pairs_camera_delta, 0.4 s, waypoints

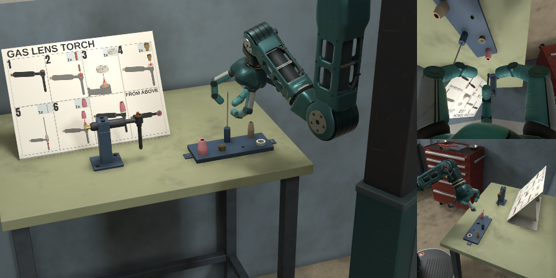R 51 -80 1791, -46 74 50, -51 25 -83, 37, tips 0 -27 136, 23 13 137, -23 13 136. Base. Camera 1771, -2 -89 -46

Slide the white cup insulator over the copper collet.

position x=+89 y=+69 z=+101 rotation rx=-4.8 ry=+7.8 rz=-27.2 thumb thumb_x=+0 thumb_y=+0 thumb_z=+0 index index_x=-1 index_y=+0 index_z=+0 middle middle_x=-1 middle_y=+0 middle_z=+0 | base forward=+0 left=+0 turn_left=+0.0
